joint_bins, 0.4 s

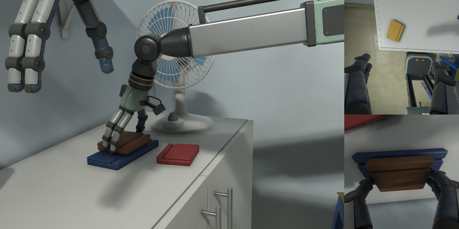R joints -11 83 218 -4 -63 -74, 757 -48 847, 35 1 -94, 7 100 3, 110, tips 0 -65 146, 12 62 147, -12 62 147. L joints 19 107 157 0 -107 71, 573 349 1076, 0 0 -100, 0 -100 0, 126, tips 0 75 145, 12 -74 147, -12 -74 147. Torso joints 643. Camera 284 690 1122, 40 -88 -24, -91 -41 -3

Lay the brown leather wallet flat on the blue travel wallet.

128 127 128 128 129 128 234 128 116 127 128 137 127 128 137 127 128 128 128 128 128 128 255 128 128 128 128 128 128 128 128 128 128
